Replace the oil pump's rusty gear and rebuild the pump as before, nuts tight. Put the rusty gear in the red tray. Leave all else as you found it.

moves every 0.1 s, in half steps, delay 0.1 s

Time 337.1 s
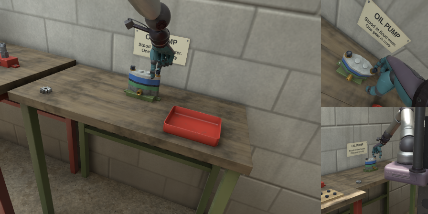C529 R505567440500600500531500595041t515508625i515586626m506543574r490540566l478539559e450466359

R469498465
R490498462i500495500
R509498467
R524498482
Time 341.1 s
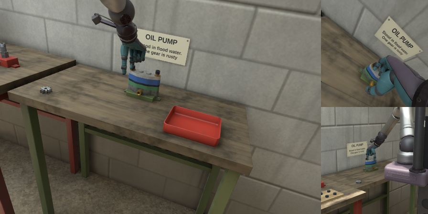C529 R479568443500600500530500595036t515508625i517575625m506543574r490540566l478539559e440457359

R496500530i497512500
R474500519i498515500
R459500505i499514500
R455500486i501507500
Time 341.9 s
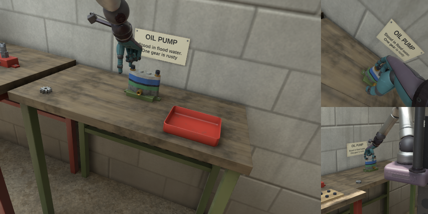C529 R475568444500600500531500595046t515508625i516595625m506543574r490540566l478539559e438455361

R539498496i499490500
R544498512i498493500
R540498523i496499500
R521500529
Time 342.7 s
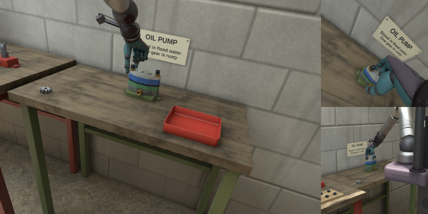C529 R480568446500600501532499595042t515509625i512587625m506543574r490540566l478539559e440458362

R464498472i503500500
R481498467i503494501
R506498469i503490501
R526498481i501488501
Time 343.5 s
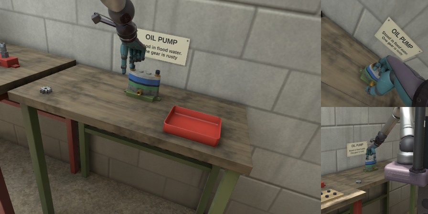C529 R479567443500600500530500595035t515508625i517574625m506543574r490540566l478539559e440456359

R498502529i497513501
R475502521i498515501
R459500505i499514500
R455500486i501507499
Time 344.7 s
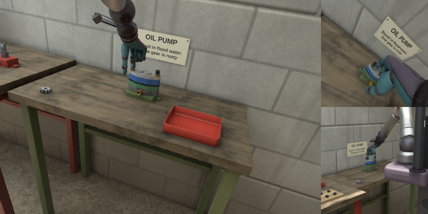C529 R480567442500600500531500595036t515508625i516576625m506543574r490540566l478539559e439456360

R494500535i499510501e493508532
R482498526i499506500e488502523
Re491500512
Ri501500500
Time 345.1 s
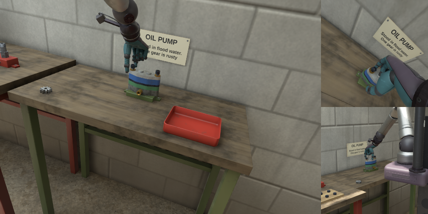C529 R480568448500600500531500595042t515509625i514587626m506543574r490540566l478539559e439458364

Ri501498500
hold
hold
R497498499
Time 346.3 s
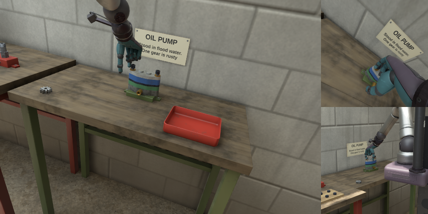C529 R475567443500600500531500595040t515508625i516584626m506543574r490540566l478539559e437455361

R537500505i499500500
R535498522i499503500
R529498532i499507500
R505500538i499509500
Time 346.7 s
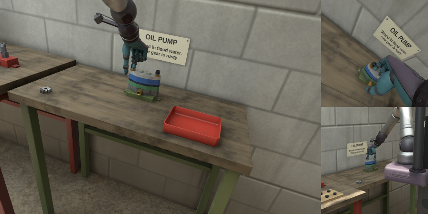C529 R481567443500600500531499595038t515509625i515579625m506543574r490540566l478539559e439456360

R490498535i500506500
R501482527
R529464518i501499500
R560466510
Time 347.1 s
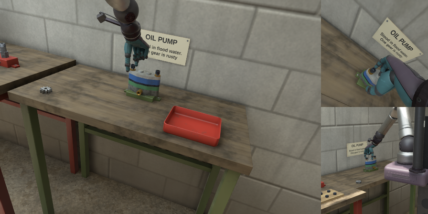C529 R482566449500600500531500595042t515509625i514588626m506543574r490540566l478539559e439458365

R580480503
R568494499i500499500
hold
hold
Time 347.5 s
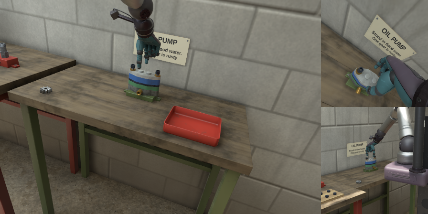C529 R492563450500600500531500595041t515508625i515586626m506543574r490540566l478539559e442461365

hold
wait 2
Rt500499500i500501500
Rt500496501i502505501m500501510
Rt500489500i505513500m499510530
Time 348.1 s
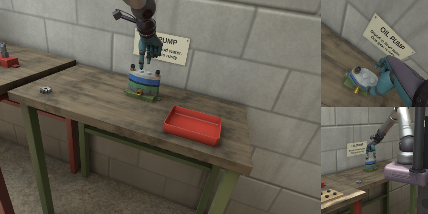C529 R494563450500600500531500595041t515508625i515586626m506543574r490540566l478539559e443462365

Rt500483499i506516499m499538547
Rt500484498i507514498m500553540
Rm501546521
Rm501529503
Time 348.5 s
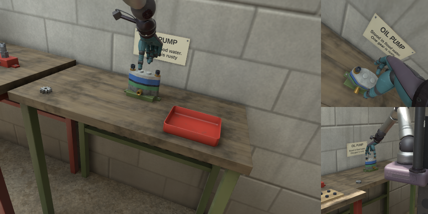C529 R494563450500600500531500595082t515492624i521602625m505575622r490540566l478539559e443462365

Rm501515499
hold
R499506498t500510501i500486501m500489500
R500526500t500511501m500488500
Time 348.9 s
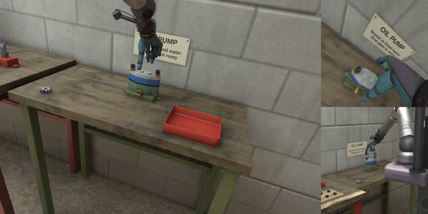C529 R494563450500600500531500595096t515488623i524605624m506606625r490540566l478539559e443462365

R500542500t500507501i500494501m500489500
R498552501t500505500i500498500m500496500
R499544498t500504501i500498500m500499500
R496530497t500518501i499489500m500493500r500501498l501500499
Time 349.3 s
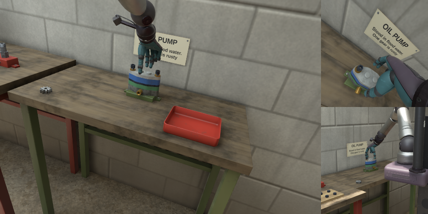C529 R494569450500600500531500595080t515498624i524594626m506593625r490540566l478539559e445464366

Rt500504500i500499500m500498500r499500500l501500500
Rt501518499i499493500m500490499r500500498l500500499
Rt500493499i500504500m500503500r500500501l500500501
hold
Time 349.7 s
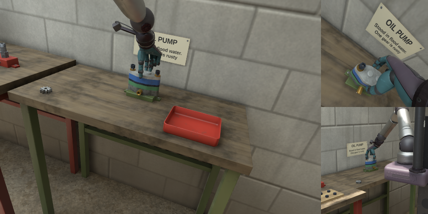C529 R494572450500600500531500595063t515510625i523588626m506588625r490540565l479539559e447466367

Rt499488499
Rt500495500
R499498498t500504500i500498500m500495500
Rm500495500
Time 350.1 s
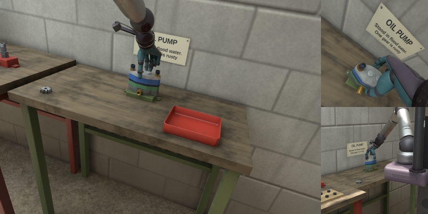C529 R494573450500600500531500595074t515502624i523591626m506591626r490540566l479539560e447466367

Rt500504500m500495500
Rt500504500i500497500m500495500
Rt500504500m500495500
Rm500495500
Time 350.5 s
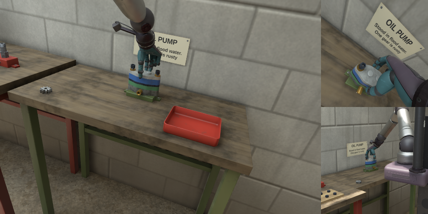C529 R494573450500600500531500595065t515507625i523588626m506585626r490540566l479539560e447466367

Rt500504500i500497500m500495500
Rt500504500m500500499
Ri500497500m500501500
Rt500499500i500497500
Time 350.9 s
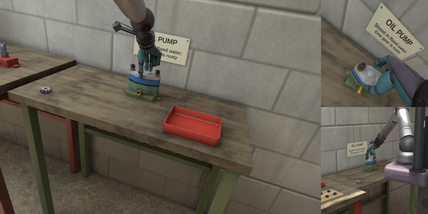C529 R494573450500600500531500595057t515511625i523585626m506582626r490540566l479539560e447466367

Ri500497500
Ri500497500
Rt500502500i500500499m500498500
Rt500511499i500496499m500495499r500500498l500500498
Rt501518498i500493499m500491498r500500497
Rt501521497i499491499m500490497l501500497
Rt501521497i499489499m500489498r500500497
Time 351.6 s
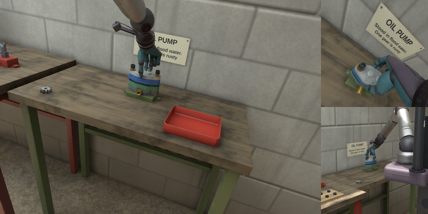C529 R494573450500600500531500595054t515513624i524582625m506581625r490540564l479539558e447466367

Ri499489499m500489498r500500497l501501497
Rr500500497
Rt501521497r500500497l500500498
Rr500500497l500500498
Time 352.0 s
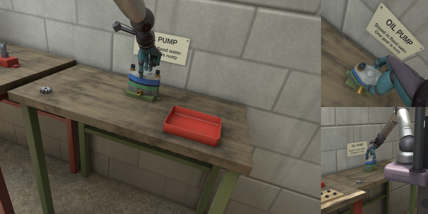C529 R494573450500600500531500595053t515513624i523581625m507581625r490540561l479540555e447466367

hold
Rr500501498l500501498
R497494499
R497490499
R499484498r499501499l500501499
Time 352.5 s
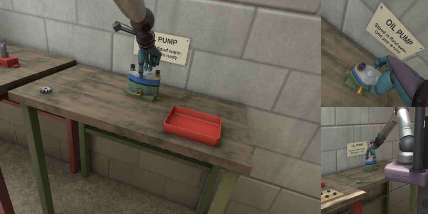C529 R494572450500600500531500595053t515513624i523581625m507581625r491541558l479541552e447466367

R499482498
R499482498
R499484498r500501499
hold
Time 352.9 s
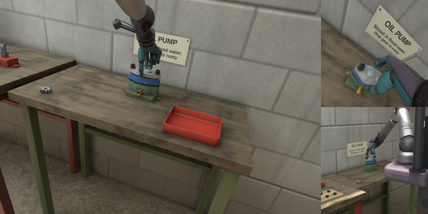C529 R494570450500600500531500595053t515513624i523581625m507581625r490542557l478542551e446465366

R499490498
hold
hold
hold
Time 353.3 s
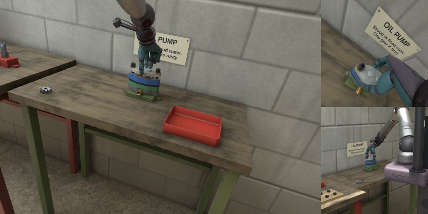C529 R494569450500600500531500595053t515513624i523581625m507581625r490542556l478542551e445465366

R497494499
R497488499
R497480499
R497474499
R497468499
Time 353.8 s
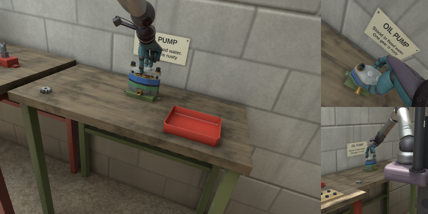C529 R494568450500600500531500595053t515513624i523581625m507581625r490542556l478542551e445464366

R499466498
R499464498t502522496m499489498r500501499
R496464497
R483464498
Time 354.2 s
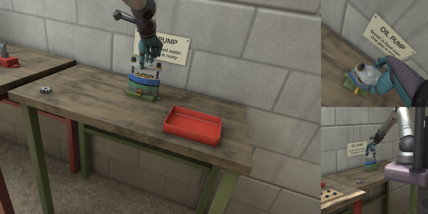C529 R494563450500600500531500595053t515513624i523581625m506581625r490543556l478542551e443462366

R464462502
R432470506
R403482511
R382490514
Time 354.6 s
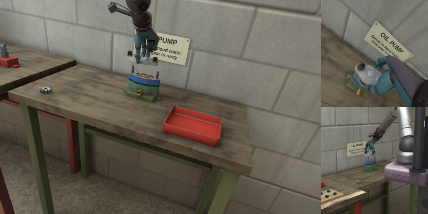C529 R488558451500600500531500595053t515513624i523581625m506581625r490543556l478542551e439458365

R373496514
R370496513
R373502511
R386522509498500501500
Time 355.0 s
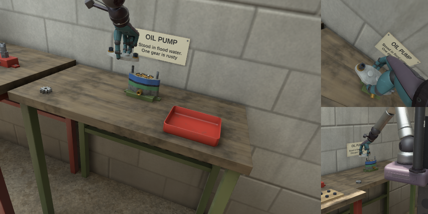C529 R468558454500600500531500595053t515513624i523581625m506581625r490543556l478542551e429451367

R405548507
R438576505
R467592502
R488602500
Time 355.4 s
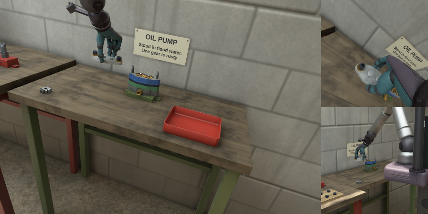C529 R454566455500600500531500595053t516513624i523581625m506581625r490543556l478542551e422450371

R496604497
R498602497
R498596497
R499580498
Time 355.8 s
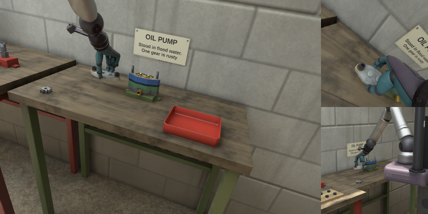C529 R453583455500600499531501595053t516513624i523581625m506581625r490543556l478542551e431459377

R499562498
R499544498
R497532499
R499520498502500499500
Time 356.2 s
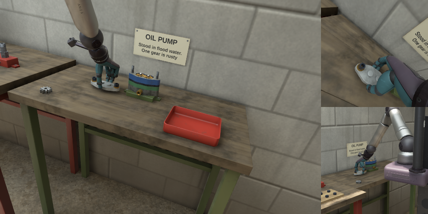C529 R453593455500600499531501595053t516513624i523581625m506581625r490543556l478542551e437467381

Rt500521497
hold
hold
hold
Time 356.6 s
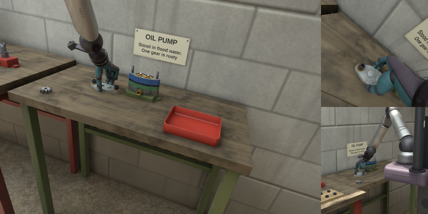C529 R453595455500600500531500595053t515513624i523581625m506581625r490543556l478542551e439469381

hold
hold
R501498497
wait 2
R502500499t500511499i500495500m500494499
Rt501500500i500499500m500499500
Rt500498500i500502500m500502500
R499500498t500496500i500504500m500505500
Rt500492500i500509500m500510500r500499502l500499501
Rt500492500i500507500m500510500r500496503l500500503
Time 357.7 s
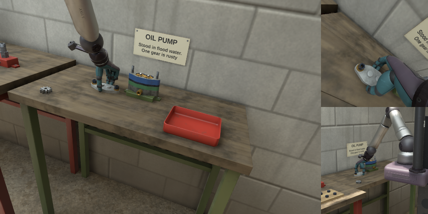C529 R453596455500600500531500595059t515509624i523584625m506583625r490543556l478542551e440469381

Rt500496500i500504500m500509500r500499505l500499503
R499500498m500506500r500499504l501498506
R499488498t500501500r500501505
R499466498r500499505l500500503
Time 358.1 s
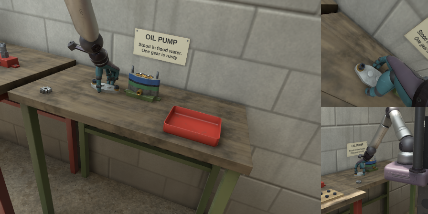C529 R453596455500600500531500595072t515504625i523589625m506593625r490541561l479540556e439469381

R499434498m500498500l500500502
R499402498m500496500r500500502
R505378497m500496500r500500501
R514368497
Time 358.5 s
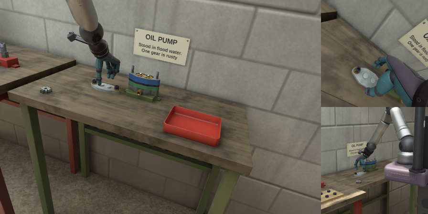C529 R453585455500600500531500595071t515504625i523589625m506591625r490540565l478539559e435463379

R537378493500498500500
R572402490500496500500
R604434485
R625462483500494500500e554518465
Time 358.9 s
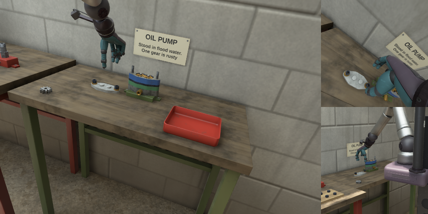C529 R460567454500600500530500595071t515504625i523589625m506590625r490540566l479539559e428453371

R633482480500494500500e568534474
R638492480500494500500
R627498482500494500500
R608500483
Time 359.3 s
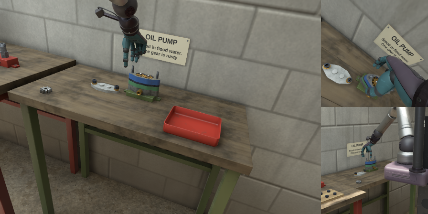C529 R481564452500600500527500596071t515504625i523589625m506590625r490540566l479539559e438457366

R575500486
R541498491
hold
hold
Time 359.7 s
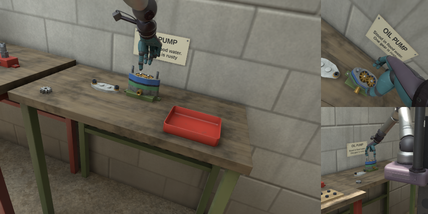C529 R493564450500600500525500597071t515504625i523589625m506590625r490540566l479539559e445463364

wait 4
R497496499
hold
hold
R497498499
hold
hold
Ri500501500
Rt500496500i500505500m500502500r500499505l501499502
Rt500490500i499510501m499508501r499501525l501497515
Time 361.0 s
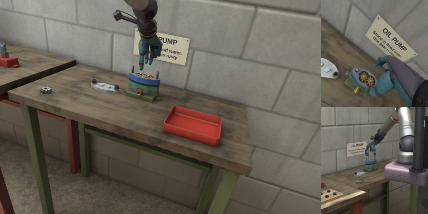C529 R493564450500600500525500597071t515504625i523590625m506590625r490540566l479539559e445463364

Rt500486499i498511500m498513500r496528551l499510538
Rt500488498i498510498m498514500r497556550l494542546
Rr498559529l493563528
Rr500542506l492552506
